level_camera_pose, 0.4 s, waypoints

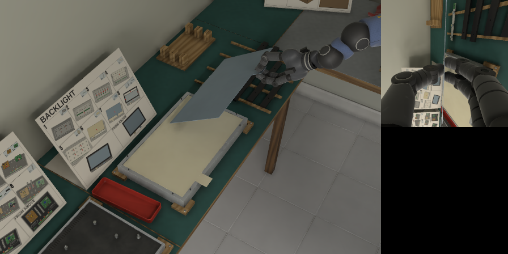R 251 1063 1248, -69 58 43, 49 81 -31, 0, tips 0 -10 175, 15 7 177, -15 8 176. Base. Camera 1304, 0 74 68, 100 0 0
R563766562431558543549581469000t500500500i500500500m500500500 B500500500

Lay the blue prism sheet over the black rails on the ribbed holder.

R587766590430558543549582469000t500528483i500479489m500480490
